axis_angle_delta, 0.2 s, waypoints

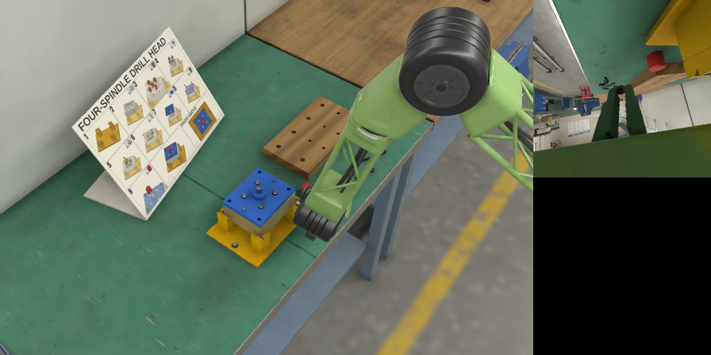R 776 -165 59, 4 -79 -61, 100 7 -3, 11. Base. Camera 633 786 1202, 21 -62 -75, -95 -32 0

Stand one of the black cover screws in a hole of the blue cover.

position: 1.9 0.2 3.7; rotation: 0.83 0.52 0.21 9.1; gripper: 0.0
base: 0.0 0.0 0.0
